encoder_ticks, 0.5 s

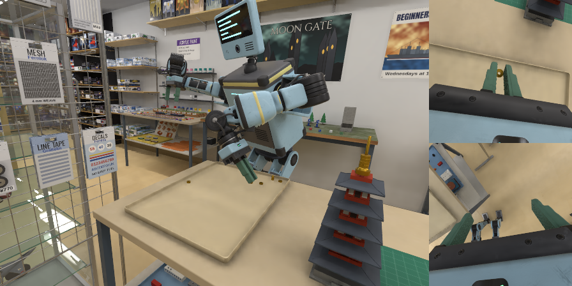R joints 132 60 -76 119 -79 104 -119, 438 -278 314, 17 0 -98, 0 -100 -1, 110. L joints 126 46 -117 90 79 -104 -27, 504 426 113, -22 59 -77, 94 35 0, 14. Torso joints 403. Base. Camera 976 865 386, -58 -78 -25, -81 59 3
3545,2727,1178,3403,1149,3229,699,110,3480,2566,712,3070,2946,860,1742,14,403,0,0,2048

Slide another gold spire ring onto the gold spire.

3548,2726,1179,3402,1150,3232,699,110,3604,2652,685,3016,2919,832,1550,0,402,0,0,2048
